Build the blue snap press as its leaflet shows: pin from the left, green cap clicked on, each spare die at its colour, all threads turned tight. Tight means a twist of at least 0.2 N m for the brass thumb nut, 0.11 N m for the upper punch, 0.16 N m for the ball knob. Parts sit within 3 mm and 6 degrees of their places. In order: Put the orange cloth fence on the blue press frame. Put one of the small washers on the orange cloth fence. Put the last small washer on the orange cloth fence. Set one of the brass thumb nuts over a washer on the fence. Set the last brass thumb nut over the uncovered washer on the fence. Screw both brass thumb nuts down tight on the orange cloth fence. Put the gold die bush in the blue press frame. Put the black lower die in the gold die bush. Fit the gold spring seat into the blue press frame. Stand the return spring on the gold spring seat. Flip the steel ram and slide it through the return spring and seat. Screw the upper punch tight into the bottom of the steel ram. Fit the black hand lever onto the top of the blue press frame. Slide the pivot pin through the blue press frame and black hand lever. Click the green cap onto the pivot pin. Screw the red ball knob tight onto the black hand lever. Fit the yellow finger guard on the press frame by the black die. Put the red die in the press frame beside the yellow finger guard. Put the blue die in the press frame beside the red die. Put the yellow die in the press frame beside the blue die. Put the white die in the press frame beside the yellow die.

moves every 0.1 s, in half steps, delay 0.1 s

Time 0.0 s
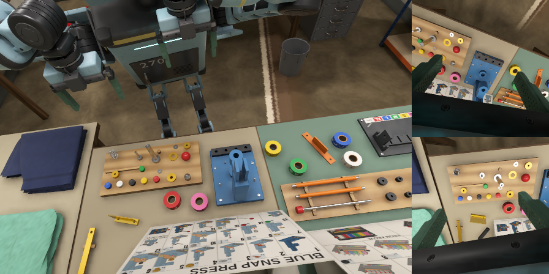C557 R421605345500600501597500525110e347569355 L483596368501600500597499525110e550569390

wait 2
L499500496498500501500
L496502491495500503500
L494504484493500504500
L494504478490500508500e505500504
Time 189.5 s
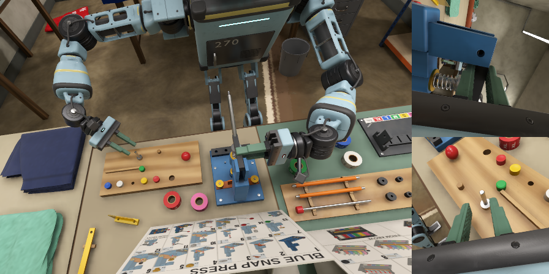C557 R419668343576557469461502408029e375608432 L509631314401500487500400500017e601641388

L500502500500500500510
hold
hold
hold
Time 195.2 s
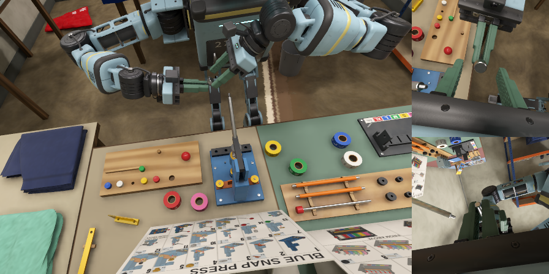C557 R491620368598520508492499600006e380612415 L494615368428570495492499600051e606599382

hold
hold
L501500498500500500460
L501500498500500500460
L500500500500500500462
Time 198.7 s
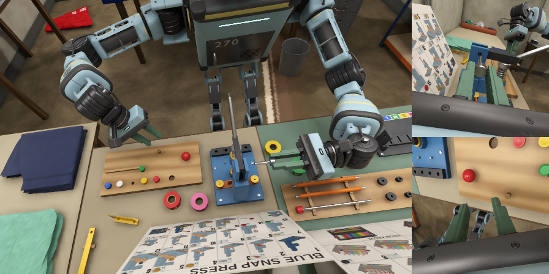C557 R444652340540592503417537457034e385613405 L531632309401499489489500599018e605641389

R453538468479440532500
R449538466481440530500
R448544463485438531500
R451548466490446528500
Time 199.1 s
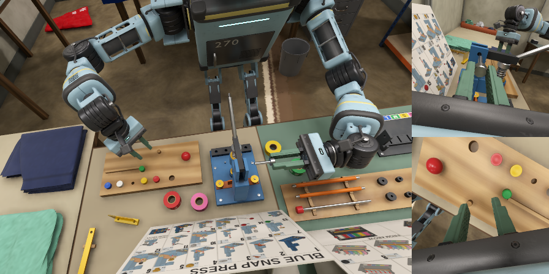C557 R433660332518598501440511420034e388614400 L531632309401500489489500599018e605642389

R469552477493464519500
R486548490495480509500
R497526497499492504500
hold
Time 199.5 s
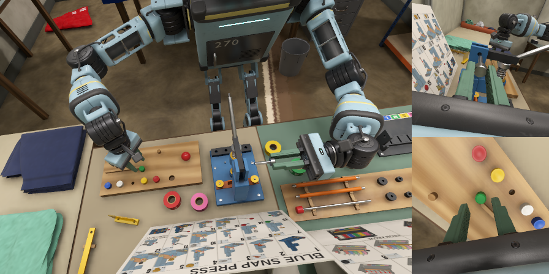C557 R427671328506600499461502408034e390616398 L531632309401500489489500599018e605642389

R500500500
hold
L496500499
L490500497501500498500
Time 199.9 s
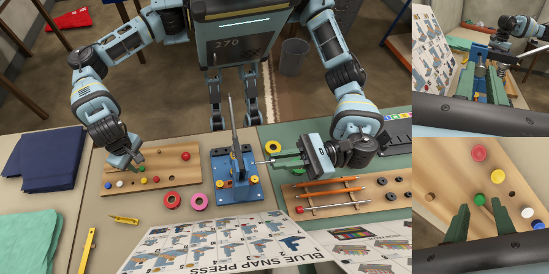C557 R427671328506600499461502408034e390616398 L531632309401500489489500599018e605641389

L484500498501498496500
L482500497501498496500
L484502498
L488502497499500498500
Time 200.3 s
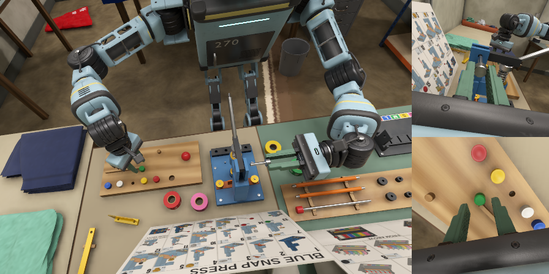C557 R427671328506600499461502408034e390616398 L527632308401502488488500599018e603641388

L490502497
L490500499
L492500500
L494500500
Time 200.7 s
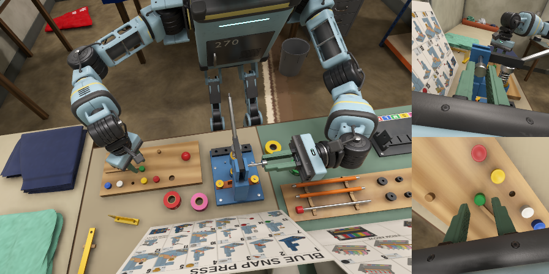C557 R427671328506600499461502408034e390616398 L525632308401503488488500599018e602640387

hold
hold
hold
L492500500
L484500498
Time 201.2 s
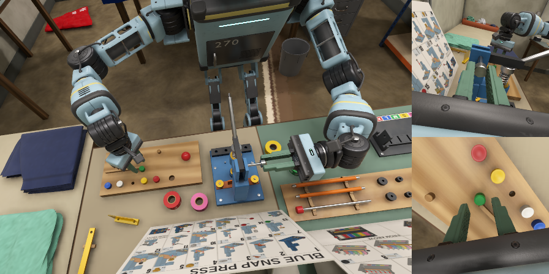C557 R427671328506600499461502408034e390616398 L525632308401502488488500599018e602640387

L486500498
hold
hold
L498500499
L492500498
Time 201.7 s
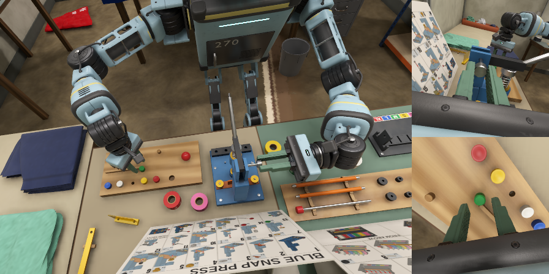C557 R427671328506600499461502408034e390616398 L523632308401502488488500599018e600640387

L488500499
L488500499
L488500499
L490500499
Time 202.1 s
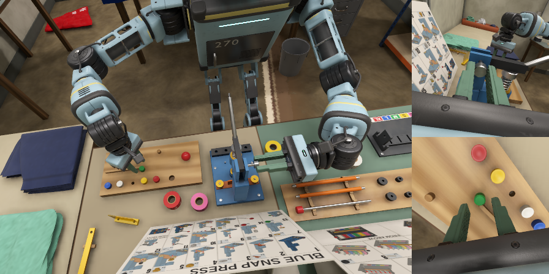C557 R427671328506600499461502408034e390616398 L520632307401502488488500599018e599640386

L494500498
L498500499
hold
L500500500
L498500499
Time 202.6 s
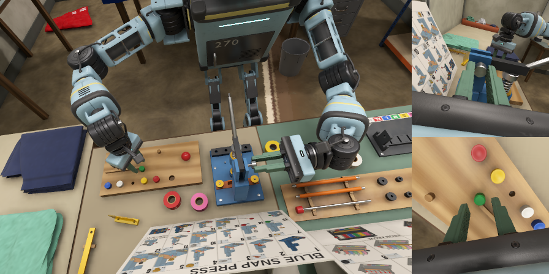C557 R427671328506600499461502408034e390616398 L519632307401503488488500599018e598640386

L488500499
L480500497
L484500498
hold
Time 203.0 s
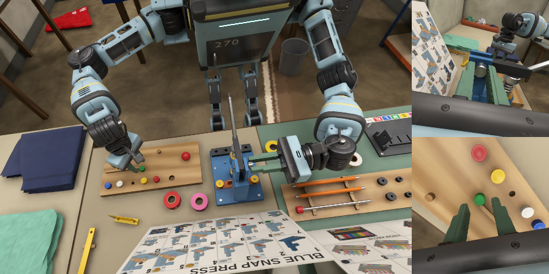C557 R427671328506600499461502408034e390616398 L516632307401503488488500599018e596639386

hold
R501518502
R501534502
R499540502
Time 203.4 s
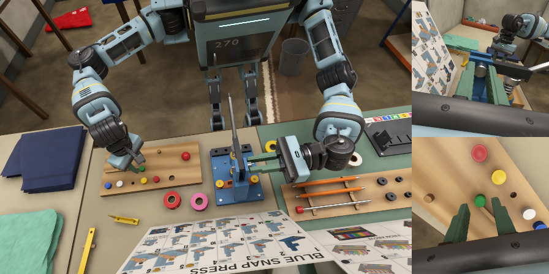C557 R427674329506600500461502408034e390617398 L516632307401503488488500599018e596639386

R500534500
R500520500
R500506500
hold
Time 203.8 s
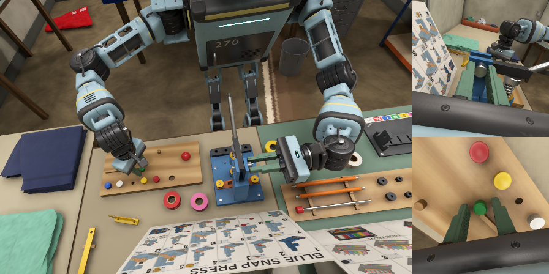C557 R427679329506600499461502408034e390619398 L516632307401502488488500599018e596639386

R500500500500500500475
hold
hold
hold
hold
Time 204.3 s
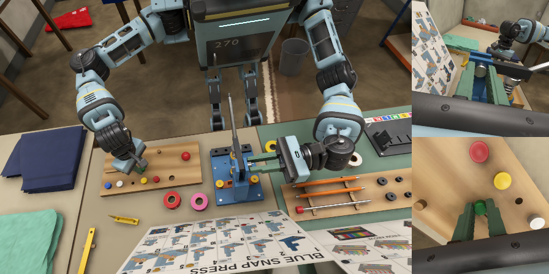C557 R427679329506600499461502408018e390619398 L516632307401502488488500599018e596639386

hold
R504476499
R513452497500498494500
R543440485500492475500
R573442474503486457500
